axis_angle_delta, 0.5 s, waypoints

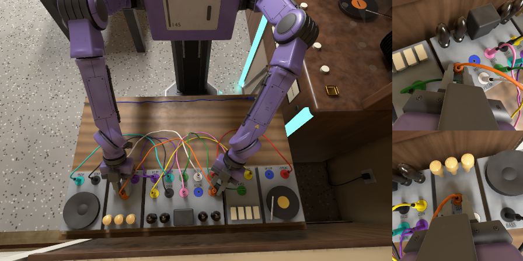R 724 -248 72, 64 1 -77, 1 -100 0, 22. L 724 71 72, 53 -37 -77, -57 -82 0, 22. Base. Camera 798 -12 802, -37 3 -93, 3 100 2

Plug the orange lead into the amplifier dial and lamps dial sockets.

right position: -0.7 -0.1 1.4; rotation: 0.80 0.57 0.17 0.2; gripper: 2.2
left position: -0.6 0.3 1.5; rotation: 0.19 0.94 0.29 0.2
base: 0.0 0.0 0.0
